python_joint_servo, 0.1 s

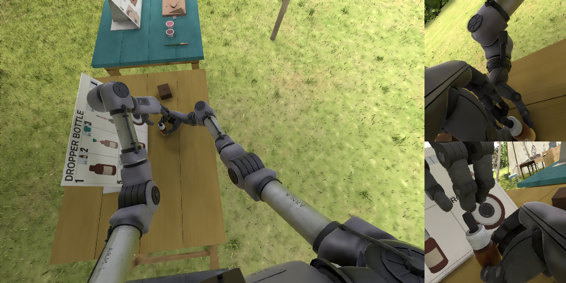R joints 41 -14 39 64 -58 -25, 606 107 39, -27 83 -49, 91 38 14, 25, tips 15 24 125, 22 66 125, 5 64 126, -12 43 56, -28 40 51. L joints 42 -7 76 31 -106 -64, 598 109 134, 0 1 -100, -16 99 1, 39, tips 15 -20 124, 23 -74 125, 5 -73 125, -11 -40 66, -27 -38 59. Torso joints 480. Base. Camera 214 -16 747, 35 -10 -93, -28 -96 0
right.servo_j([0.707, -0.236, 0.683, 1.117, -1.006, -0.439])
right.gripper.move(0.025)
right.move_thumb(0.015, 0.024, 0.125)
right.move_index(0.022, 0.066, 0.125)
right.move_middle(0.005, 0.064, 0.126)
right.move_ring(-0.012, 0.043, 0.056)
right.move_little(-0.028, 0.040, 0.051)
left.servo_j([0.727, -0.131, 1.322, 0.544, -1.842, -1.126])
left.gripper.move(0.039)
left.move_thumb(0.015, -0.020, 0.124)
left.move_index(0.023, -0.074, 0.125)
left.move_middle(0.005, -0.073, 0.125)
left.move_ring(-0.011, -0.040, 0.066)
left.move_little(-0.027, -0.038, 0.059)
torso.move(0.480)
base.move(0.000, 0.000, 0.000)

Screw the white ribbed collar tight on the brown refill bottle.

right.servo_j([0.701, -0.236, 0.685, 1.118, -1.005, -0.444])
right.gripper.move(0.010)
right.move_thumb(0.016, 0.054, 0.115)
right.move_index(0.020, 0.044, 0.117)
right.move_middle(0.005, 0.054, 0.122)
right.move_little(-0.027, 0.040, 0.051)
left.servo_j([0.644, -0.153, 1.403, 0.453, -1.735, -0.974])
left.gripper.move(0.035)
left.move_thumb(0.015, -0.022, 0.124)
left.move_index(0.023, -0.072, 0.125)
left.move_middle(0.005, -0.071, 0.125)
left.move_ring(-0.012, -0.040, 0.066)
